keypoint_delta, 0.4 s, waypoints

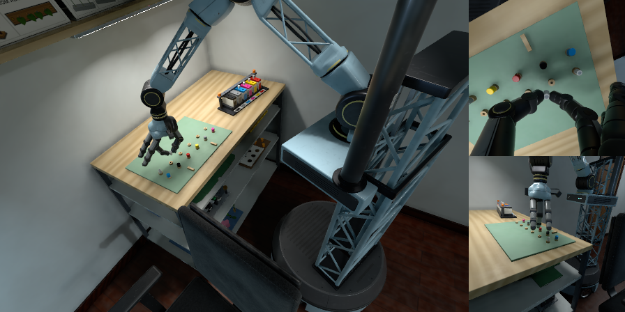R -353 709 777, -6 100 -4, -85 -7 -52, 7, tips 0 -17 175, 30 118 163, 0 14 177, -30 118 163. Base. Camera 1606, -7 70 71, 100 9 0

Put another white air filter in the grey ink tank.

R552483582496499495508500503t500510496i500487508m500483493r500487509 B500500500
